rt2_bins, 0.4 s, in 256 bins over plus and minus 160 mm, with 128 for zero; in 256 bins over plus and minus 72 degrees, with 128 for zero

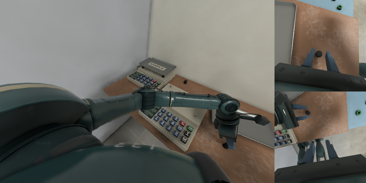R 312 -260 213, 1 0 -100, -19 -98 0, 34. L 438 -232 53, -11 -57 -81, -99 17 1, 34. Base. Camera 98 45 495, 60 39 -70, 55 -84 0

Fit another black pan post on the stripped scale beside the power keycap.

0 128 128 128 128 128 128 177 129 127 108 128 128 128 177 128 128 128
